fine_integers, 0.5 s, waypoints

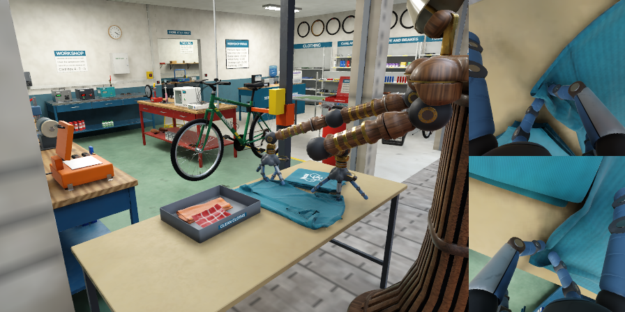R 878 -382 19, 2 3 -100, 58 82 4, 16, tips 0 -18 178, 146 0 158, 0 18 178, -146 0 157. L 417 -259 20, 0 6 -100, -7 100 6, 20, tips 0 17 178, 146 0 158, 0 -22 179, -146 0 157. Base. Camera 222 1490 789, 42 -86 -29, -90 -43 -3
87783,-38163,1850,9469,29838,530,1605,0,-1804,17849,14567,-3,15761,-5,1761,17840,-14589,8,15725,41688,-25854,1968,-1123,31339,996,1982,0,1742,17815,14581,-4,15773,-2,-2200,17884,-14572,18,15740,0,0,0

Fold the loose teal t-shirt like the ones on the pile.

88246,-37452,1638,9433,29834,583,58,0,-956,17886,14577,-3,15751,-31,914,17886,-14521,8,15801,41649,-25074,1795,-1132,31353,971,278,0,902,17939,14617,-4,15791,-9,-1209,17920,-14557,18,15769,6,61,6
